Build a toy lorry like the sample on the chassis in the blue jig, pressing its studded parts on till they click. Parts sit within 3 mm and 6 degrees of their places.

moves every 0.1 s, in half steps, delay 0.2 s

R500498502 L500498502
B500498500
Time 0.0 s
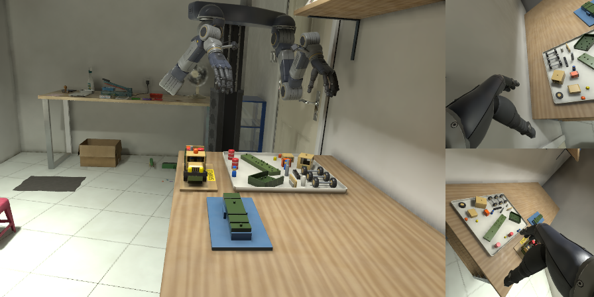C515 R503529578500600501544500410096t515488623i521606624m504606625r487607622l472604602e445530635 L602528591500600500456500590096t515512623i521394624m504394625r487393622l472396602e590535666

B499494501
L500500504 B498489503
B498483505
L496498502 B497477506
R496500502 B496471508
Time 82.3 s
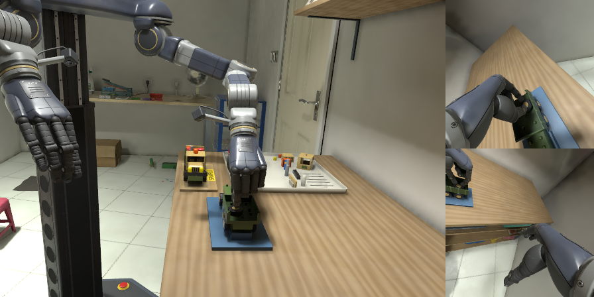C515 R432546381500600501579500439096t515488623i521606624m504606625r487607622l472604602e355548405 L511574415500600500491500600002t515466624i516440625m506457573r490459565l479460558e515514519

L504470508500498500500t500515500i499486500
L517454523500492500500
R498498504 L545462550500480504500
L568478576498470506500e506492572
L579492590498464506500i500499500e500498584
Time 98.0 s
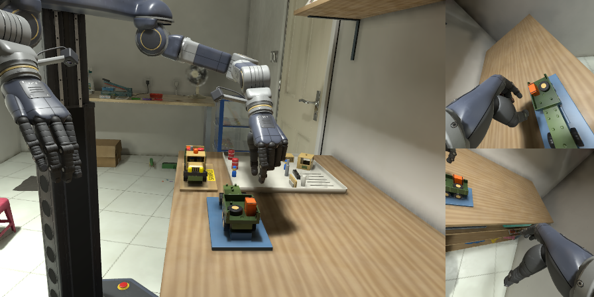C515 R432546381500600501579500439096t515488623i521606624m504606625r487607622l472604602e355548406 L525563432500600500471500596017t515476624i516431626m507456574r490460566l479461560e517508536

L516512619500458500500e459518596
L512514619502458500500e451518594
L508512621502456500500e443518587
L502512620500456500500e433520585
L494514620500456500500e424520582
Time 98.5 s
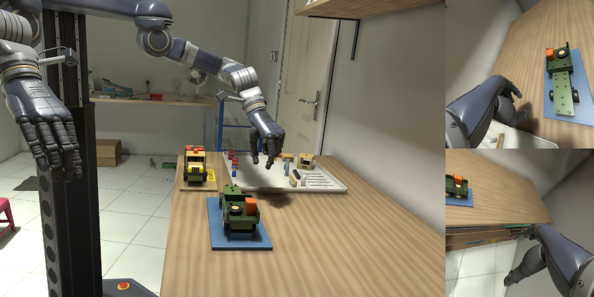C515 R432546381500600501579501439096t515488623i521606624m504606625r487607622l472604602e355548406 L531567465500600500436500577017t515476624i516431626m507456574r490460566l479461560e506512564

L488514620502454500500e418518572
L482512619502454502500e410516565
L476514619502452502500e405514559
L470514617502450500500e409498553
L464514614502450500500e425460552
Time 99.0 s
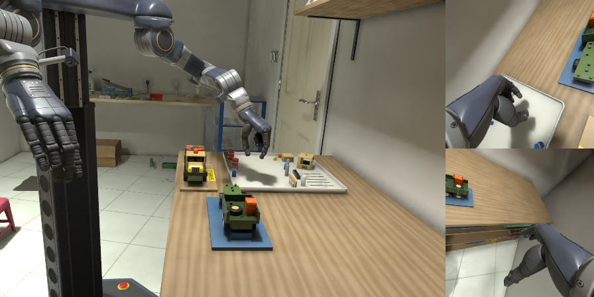C515 R432546381500600501579501439096t515488623i521606624m504606625r487607622l472604602e355548406 L529570497500600499410500543017t515476624i516431626m507456574r490460566l479461560e484518586

L462518608502452500500e453420548
L461524596500454500500e488392533
L470532569500468500500e503422516
L486538535500484500500e506476502
L495528514502492502500e508504496
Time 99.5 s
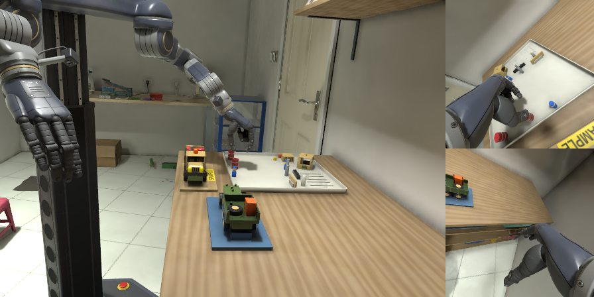C515 R432546381500600501579500439096t515488623i521606624m504606625r487607622l472604602e355548405 L519575527500600500400500498017t515476624i516431626m507456574r490460566l479461560e466504599

Le508504496
L498502500500500500500
hold
hold
L496510500e510498497
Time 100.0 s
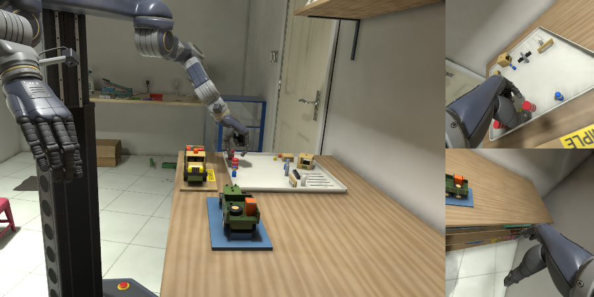C515 R432546381500600501579501439096t515488623i521606624m504606625r487607622l472604602e355548405 L518581532500600500400500490017t515476624i516431626m507456574r490460566l479461560e467501599

L496522500e514502495
L498524500e514504495
L498520500e514502495
hold
hold
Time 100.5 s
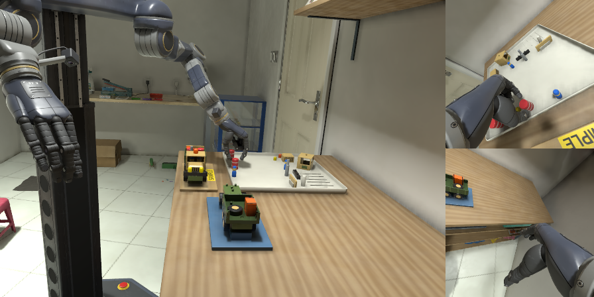C515 R432546381500600501579501439096t515488623i521606624m504606625r487607622l472604602e355548405 L517585531500600500400500490017t515476624i516431626m507456574r490460566l479461560e470501598

hold
L498500502t500495500i500505500
hold
Li500505500
Lt500496500i500506500
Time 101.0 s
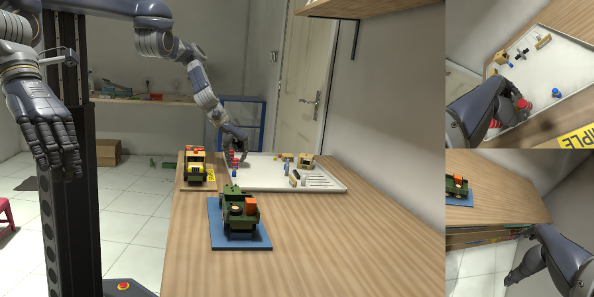C515 R432546381500600501579500439096t515488623i521606624m504606625r487607622l472604602e355548405 L517586532500600500400500490014t515474624i516433626m507456574r490460566l479461560e470501598

L498498500t500501500i500502499
Lt500493498i501508497m500500499r500500499l500500499
Lt501485496i502514495m500500497r500500497l500500497
Lt502479494i503518494l501500497
L498486500m500500497r500500497e510482499
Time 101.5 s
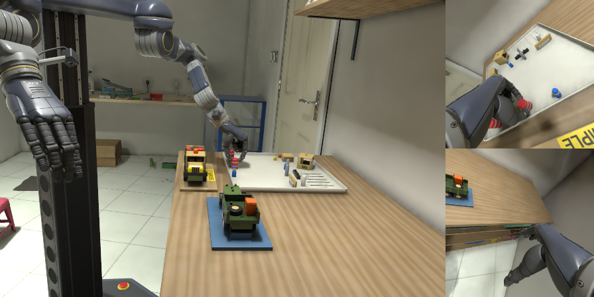C515 R432546381500600501579501439096t515488623i521606624m504606625r487607622l472604602e355548405 L517586531500600500400500490010t515472624i516437625m507456573r490460566l479461559e471502598

L498464502i503518494m500500497r500500497l501499498e520452497
L505442488m500500497l500500498e534436494
L512426463500502500500m500500497r500500497l500500498e549448481
L521432435500504500500m500500497r500500497l500500498e568474466
L531456409500506500500e587516444
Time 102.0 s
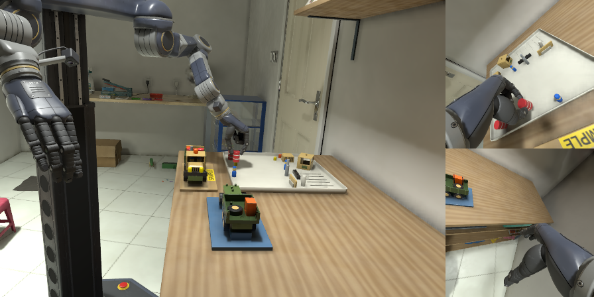C515 R432546381500600501579500439096t515488623i521606624m504606625r487607622l472604602e355548405 L518577529500600500400500490008t515470624i516438625m507456569r491460561l479460555e475493597

L532474392500506500500m500500497r499499497l500499498e598542425
L526482385500506500500e597542413
L520482385500506500500e589530401
L514482385500506500500m500499498r500499499l500499499e580518392
L508482382500508498500e568514389
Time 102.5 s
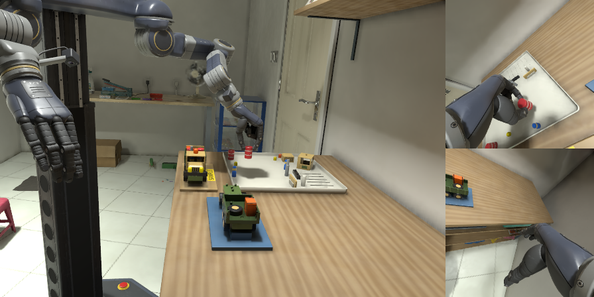C515 R432546381500600501579501439096t515488623i521606624m504606625r487607622l472604602e355548405 L526567502500600500400500496008t515470624i516438625m507456565r490459557l478459552e498496581

L502482382500508498500e554516385
L496482384498506500500r500498499l500499499e542510384
L492484383498506500500e532504384
L486484383500506498500e522506381
L480482385500506498500e512502382
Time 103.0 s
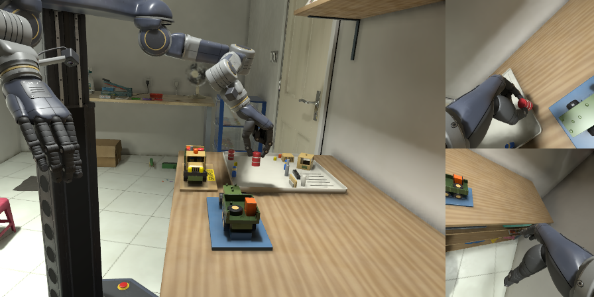C515 R432546381500600501579500439096t515488623i521606624m504606625r487607622l472604602e355548406 L528563470500600500400500502009t515470624i516438625m507455563r490458556l478458551e515500550

L472484386498506500500e502498386
L468484388498506500500e492496387
L465494396e483502395
L469512408498504500500e477510407
L477530437e479514437
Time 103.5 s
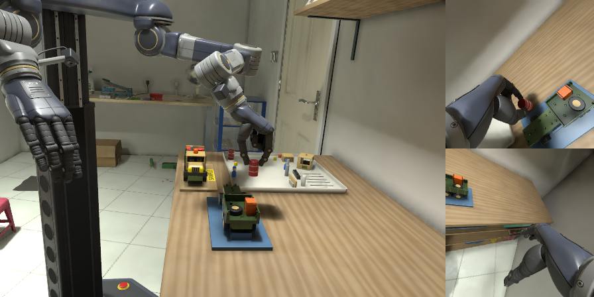C515 R432546381500600501579500439096t515488623i521606624m504606625r487607622l472604602e355548405 L522559438500600500400500507009t515470624i516438625m507455563r490457556l478458551e518500518

L490538469
L498532494
hold
hold
hold
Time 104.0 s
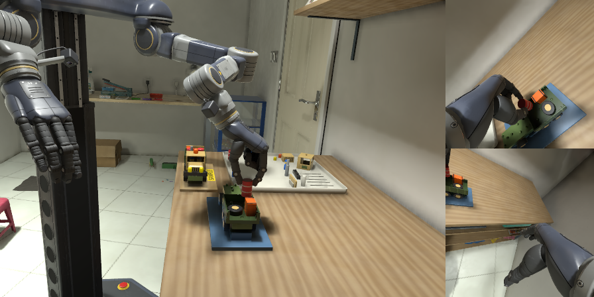C515 R432546381500600501579500439096t515488623i521606624m504606625r487607622l472604602e355548406 L518567426500600500400500508009t515470624i516438625m507455563r490457556l478458551e514504503

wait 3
L500500504
hold
hold
L500498504
hold
L500500504
L498512506502502502500
L498524508t503481494
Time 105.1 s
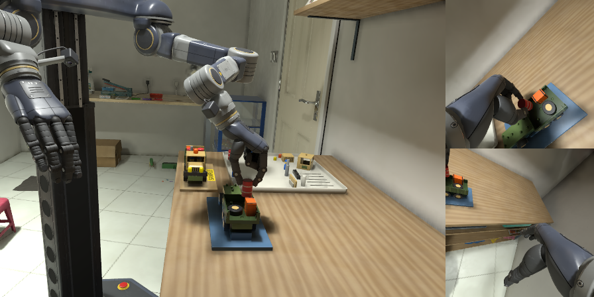C515 R432546381500600501579500439096t515488623i521606624m504606625r487607622l472604602e355548406 L518567426500600500400500508009t515470624i516438625m507455563r490457556l478458551e514504504

L500526506502500502500
L500522504
L498512502
L498504502
hold
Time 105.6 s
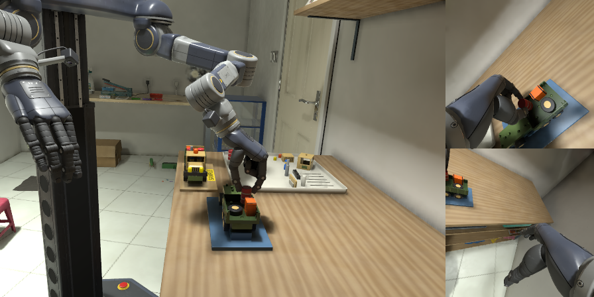C515 R432546381500600501579500439096t515488623i521606624m504606625r487607622l472604602e355548406 L518572427498600501400498509009t517470624i516437625m507455563r490457556l478458551e513507504

hold
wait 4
L500510502t501475490i503524490
L500520502t502473490i504525490
L498526504
L498530504t502474490i505526489
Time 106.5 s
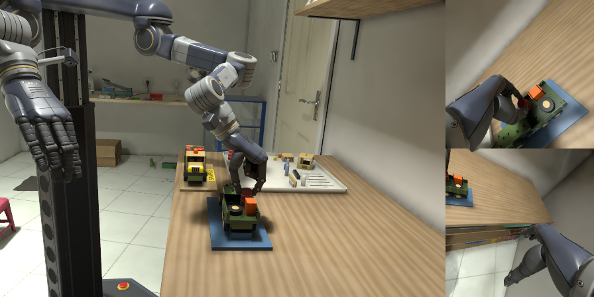C515 R432546381500600501579500439096t515488623i521606624m504606625r487607622l472604602e355548406 L518573427499600501400499509008t516470624i515438625m507455563r490457556l478458551e513508504

hold
hold
L498518504e500500498
L498508504
L498504504
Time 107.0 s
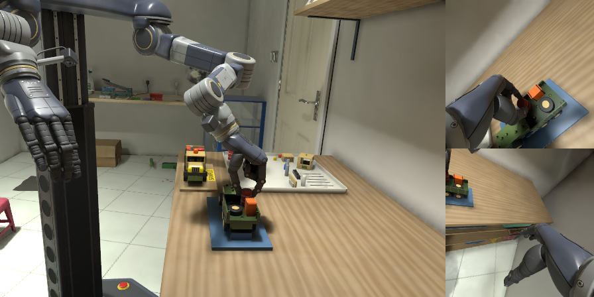C515 R431546381500600501579500439096t515488623i521606624m504606625r487607622l472604602e355548406 L518573427499600500400499509008t516469623i515438625m507455563r490457556l478458551e513509504

L498500504
hold
hold
L498500504t501480493i503520492
Lt500493498i501507498
Lt500501500i500499500
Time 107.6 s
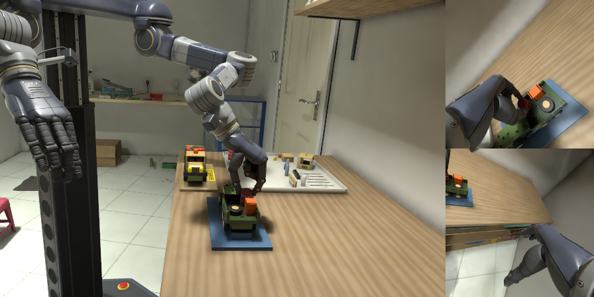C515 R432546381500600501579500439096t515488623i521606624m504606625r487607622l472604602e355548405 L518573427499600501400498509008t516470624i515438625m507455563r490457556l478458551e513507504

Lt500502500i500498500
Lt500503500i500497500
L500496504t500504500i500497500
L500472502t499504500i500495500m500501505r500502504l501502503
L504448508500498500500m500501506r500501504l501503504
L516442543500490500500m499500506r500502507l500501504e516468531
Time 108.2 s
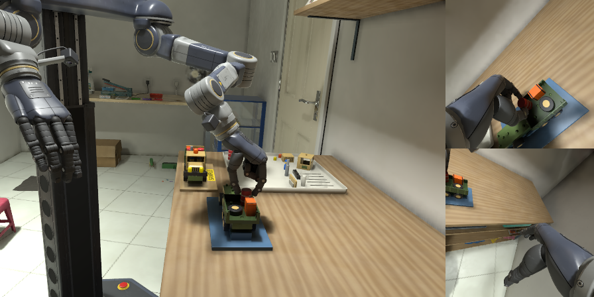C515 R432546381500600501579500439096t515488623i521606624m504606625r487607622l472604602e355548405 L518573427498600501400498509014t516473624i515434625m507455563r490457556l478458551e513507504

L530452580498480500500m499500506l500501502
L544478606498474498500m500500505r500500504l500500502
L548502619500472500500m500501504r500500502e515502595
L542512624502470500500m500500502r500500502l500500502e507504594
L536512624502470500500e499508596
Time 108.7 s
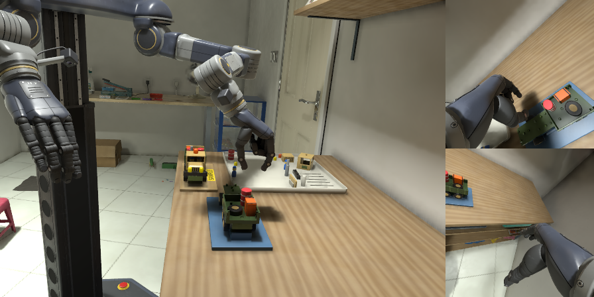C515 R432546381500600501579500439096t515488623i521606624m504606625r487607622l472604602e355548406 L524561442499600500400499496018t516476624i515429625m506456572r490459563l478460556e517503517

L527512626500470500500m500500501r500500502l500500502e491508600
L521512627500470500500e485504603
L513512629500470500500e475506599
L507512629502468498500l501500501e469504597
L501512628502468498500l501501501e461502594
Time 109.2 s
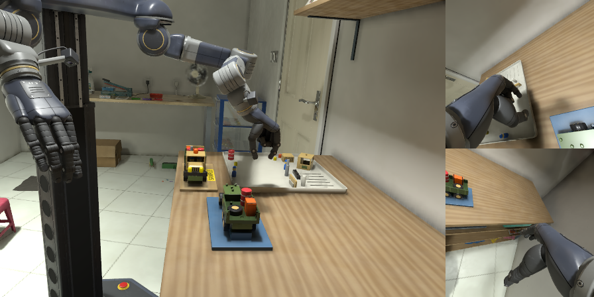C515 R432546381500600501579501439096t515488623i521606624m504606625r487607622l472604602e355548406 L533565476499600500405499468018t515476624i515429625m506457574r490459566l478460558e516504545

L493514630500468500500e449504595
L485512629500466500500e441502593
L479512627502466500500e437496585
L473512625502466500500e430494580
L465514624502466500500e420494578
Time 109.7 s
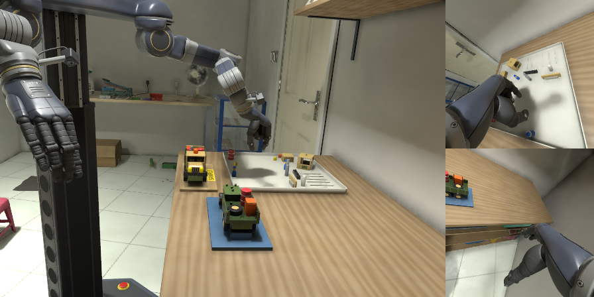C515 R432546381500600501579501439096t515488623i521606624m504606625r487607622l472604602e355548406 L532569512499600499419499441018t515476624i515429625m506457574r490459566l479461559e503505573

L458514622502464500500e414492572
L452514618500464498500e419472558
L448520609500464498500e431448548
L451526598502468500500e450442533
L467532564502478502500e471478515
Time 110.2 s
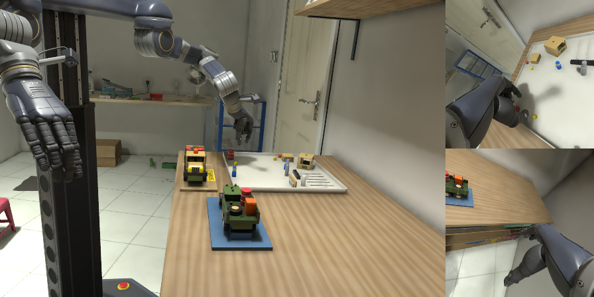C515 R432546381500600501579500439096t515488623i521606624m504606625r487607622l472604602e355548405 L522573545500600500443500418018t515476624i515429625m506457574r490459566l479461559e480501593

L484536531500490500500e486506505
L493524510500496500500e498510500
L496508502e502510496
hold
hold
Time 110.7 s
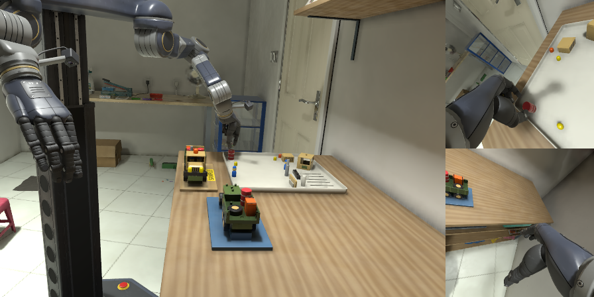C515 R432546381500600501579501439096t515488623i521606624m504606625r487607622l472604602e355548405 L515581560500600500459500409018t515476624i515429625m506457574r490459566l479461559e472495598

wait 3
L498498500
hold
hold
L498512500
L496526498
L496530498
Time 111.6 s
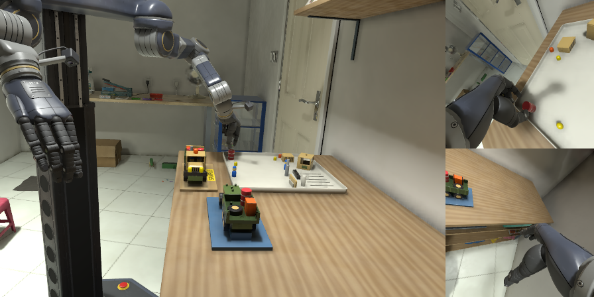C515 R432546381500600501579501439096t515488623i521606624m504606625r487607622l472604602e355548405 L515581560500600500459500409018t515476624i515429625m506457574r490459566l479461559e472496598

L496526500
L498514502
L498504500
hold
hold
